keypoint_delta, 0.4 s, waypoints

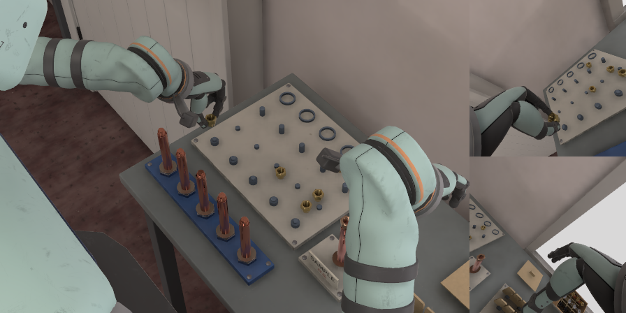R 190 730 488, 0 100 0, 80 0 61, 81, tips 13 -10 103, 18 89 104, 3 90 105. L -79 876 790, 1 100 1, -66 1 -75, 5, tips 13 -26 104, 13 -52 105, 5 -36 57. Base. Camera 998, -3 78 63, 100 4 0

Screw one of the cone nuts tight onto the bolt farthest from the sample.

R500499499500501501500501501t500500500 L441475490506500501490500499t501495499i501505499m500500500 B500500500
